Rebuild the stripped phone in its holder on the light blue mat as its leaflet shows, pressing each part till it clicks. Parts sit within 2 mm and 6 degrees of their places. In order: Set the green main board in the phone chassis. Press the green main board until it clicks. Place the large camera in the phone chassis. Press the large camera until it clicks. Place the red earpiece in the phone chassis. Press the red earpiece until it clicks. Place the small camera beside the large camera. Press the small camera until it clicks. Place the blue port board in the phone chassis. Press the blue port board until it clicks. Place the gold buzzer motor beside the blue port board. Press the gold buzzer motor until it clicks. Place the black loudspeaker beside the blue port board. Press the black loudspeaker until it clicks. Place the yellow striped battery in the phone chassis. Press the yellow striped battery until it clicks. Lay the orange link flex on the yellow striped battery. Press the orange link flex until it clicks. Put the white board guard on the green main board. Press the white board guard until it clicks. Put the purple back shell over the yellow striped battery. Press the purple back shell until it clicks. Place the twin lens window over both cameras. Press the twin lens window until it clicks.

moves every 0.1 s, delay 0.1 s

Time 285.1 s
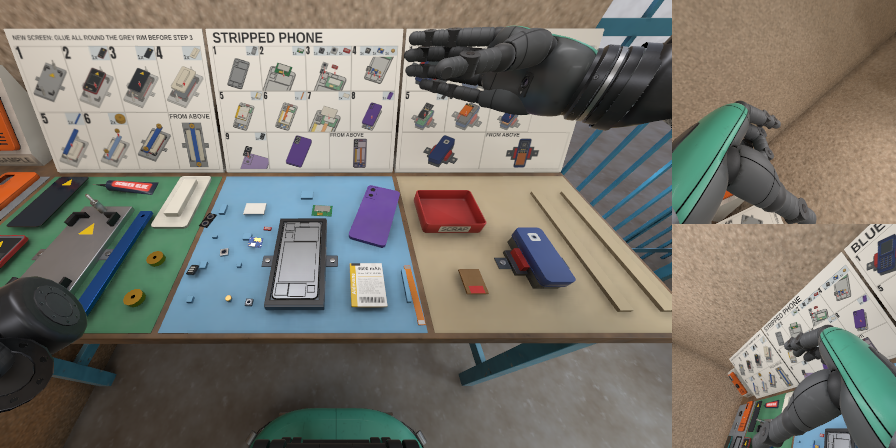C550 R527519324400502501501510599096t515488623i521606624m504606625r487607622l472604602e608577247 L381474309490487599597523513072t515512623i515395624m506457577r490461570l478462563e410571271 E500538

L508498506498502503500r500500498
L518496516494506508500r500500499
L531495526491510515500e499495503
L545495534488514521500e500493505
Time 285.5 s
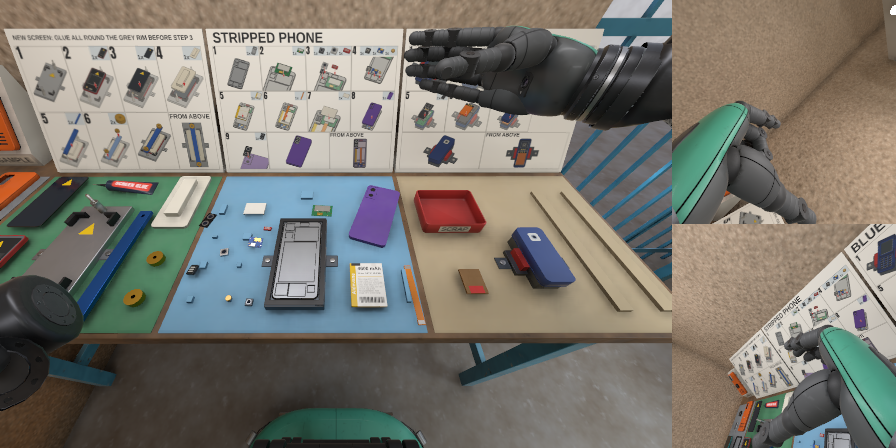C550 R527519324400502501501510599096t515488623i521606624m504606625r487607622l472604602e608577247 L388473315498494600594534504072t515512623i515394624m506457574r490460566l479461560e409570272 E500538

L560498541485517526500e499491506
L573502543483520532500e497488506
L584510544482522538500e497487507
L592519541482525543500e496486507
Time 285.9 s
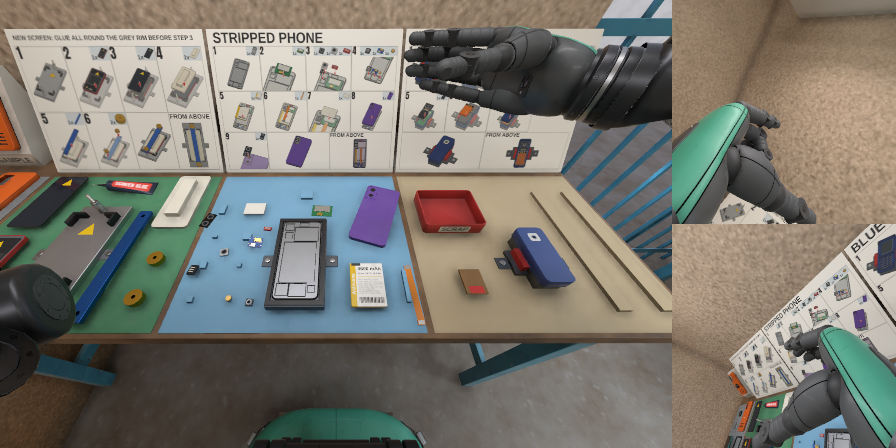C550 R527519324400502501501510599096t515488623i521606624m504606625r487607622l472604602e608577247 L413474330518517597574563475072t515512623i515394624m506457574r490460566l479461560e409567274 E500538

L598531536483528546500e496485506
L599543529484531548500
L595554520485533549500
L588564511487534548500e495484505
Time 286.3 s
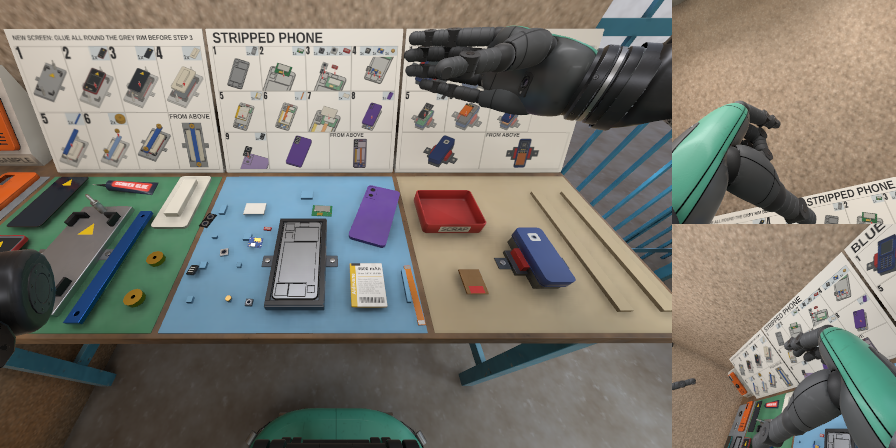C550 R527519324400502501501510599096t515488623i521606624m504606625r487607622l472604602e608576247 L453490343528556578507580440072t515512623i515394624m506457574r490460566l479461560e407561277 E500538

L578571503488536546500e494484504
L565576496489537542500e494485502
L552577489490537537500e494486501
L539576485490536532500e494488500
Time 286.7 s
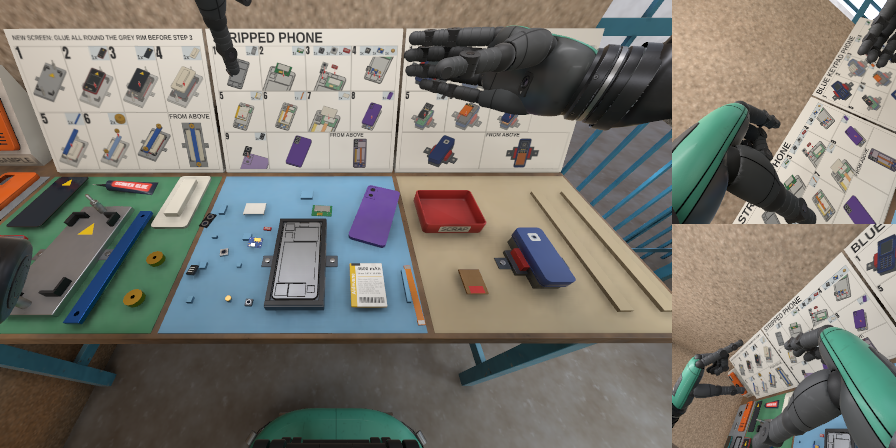C550 R527519324400502501501510599096t515488623i521606624m504606625r487607622l472604602e608577247 L483521342516582555433550445072t515512623i515394624m506457574r490460566l479461560e405554279 E500538

L528571483490534526500e494489500
L519564483490530521500e494489500
L511557483490527516500e495490499
L505548484491523512500e495492499
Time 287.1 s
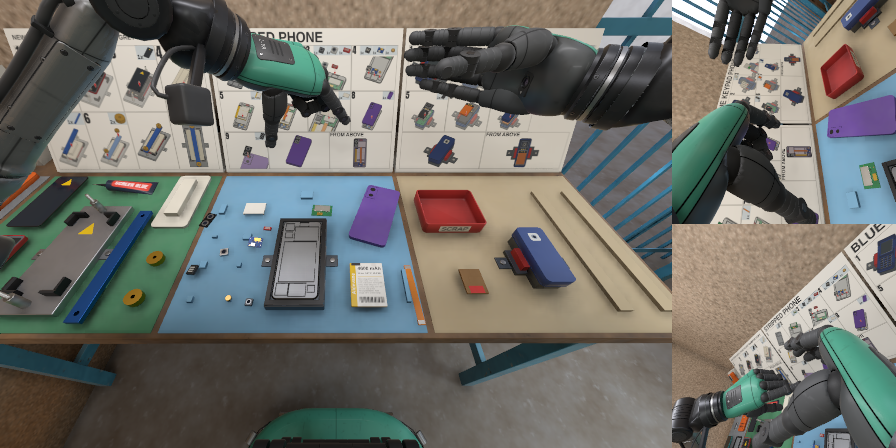C550 R527519324400502501501510599096t515488623i521606624m504606625r487607622l472604602e608576247 L493553334504593536402511483072t515512623i515394624m506457574r490460566l479461560e402548279 E500538

L502539486493519508500e496493498
L500532488494515506500e497495499
L499521492495510503500e498495499
L499514494496506502500e499498500
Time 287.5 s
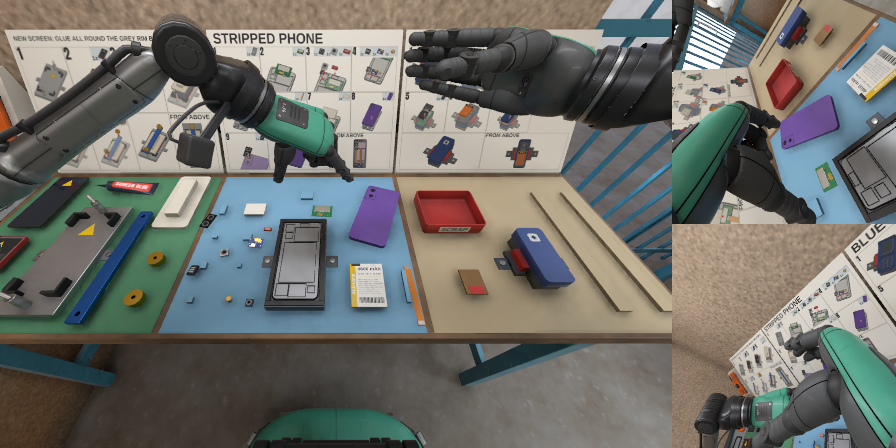C550 R527519324400502501501510599096t515488623i521606624m504606625r487607622l472604602e608577247 L493566329502596528400501503072t515512623i515394624m506457574r490460566l479461560e401546278 E500538

hold
L500501499
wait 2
L500501501t500496501i500503501
L500502504t500491502i500509502
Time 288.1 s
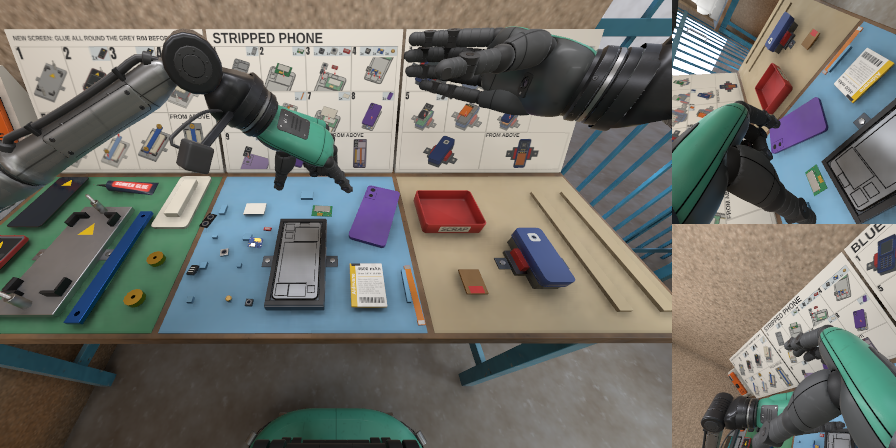C550 R527519324400502501501510599096t515488623i521606624m504606625r487607622l472604602e608577247 L493568328502597526400500506072t515512623i515395624m506457574r490460566l479461560e401546278 E500538

L501504506t500489501i500511501
L501506508499501500500t500488499i500512499
L501509510498500500500t500490495i500511492
L501512512496500500500t500490490i500513485
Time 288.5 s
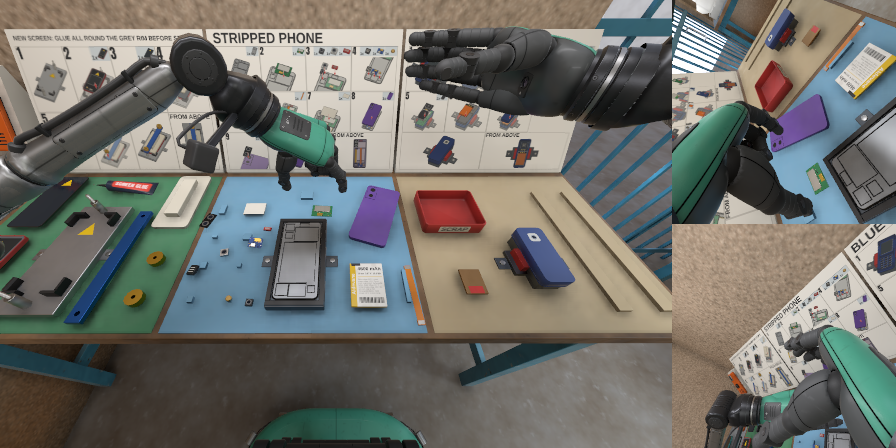C550 R527519324400502501501510599096t515488623i521606624m504606625r487607622l472604602e608577247 L493571331502597525400500507050t515498624i515410624m506457574r490460566l479461560e403547279 E500538

L502514513495500500500t501488484i501511485
L502514512494500500500t501490487i501510491
L501514511494500501500t501489492i501508497
L501514511494500501500t499494499i500504499m500500499r500500499l500500499
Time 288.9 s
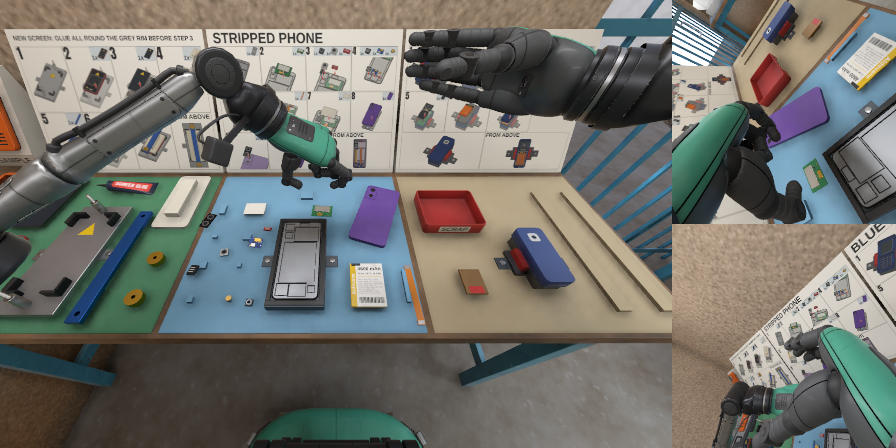C550 R527519324400502501501510599096t515488623i521606624m504606625r487607622l472604602e608577247 L494576336501599517400500507028t517484608i516425608m506457574r490460566l479461560e407549282 E500538

L502514510494500501500t500498499i500502499m500500501r500499500
L501515510494500500500t500498499i500501499m500500501
L501515509495500500500t500499498i501504498
L501516509495500500500t500489496i502513495m500500497r500500498l501500498
